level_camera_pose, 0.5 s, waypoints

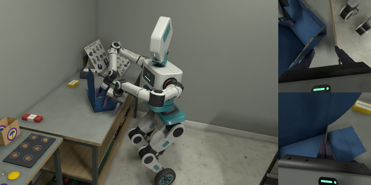R -288 843 1488, -56 83 3, 7 1 100, 2. L -131 808 1261, -27 93 26, 92 33 -21, 90. Base. Camera 1663, 4 46 89, 100 -9 0
R428711622444583503507501600002 L467702565473593526592533479090 B500500500

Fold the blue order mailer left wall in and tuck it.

R428715623446584504506500600000 L475700575470591530586512549090
